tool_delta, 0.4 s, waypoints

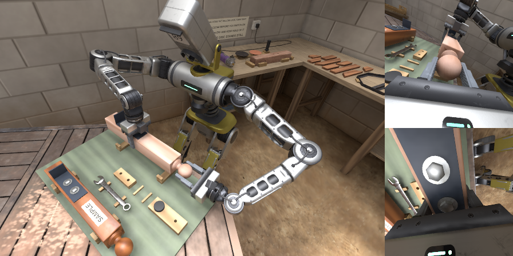R -206 598 588, -1 100 0, 62 1 78, 64. L -10 589 433, -79 0 62, 61 -18 78, 52. Base. Camera 726, 2 66 75, 100 -3 0

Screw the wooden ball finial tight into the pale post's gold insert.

R499501495498499500490 L501501500499500503516 B500500500
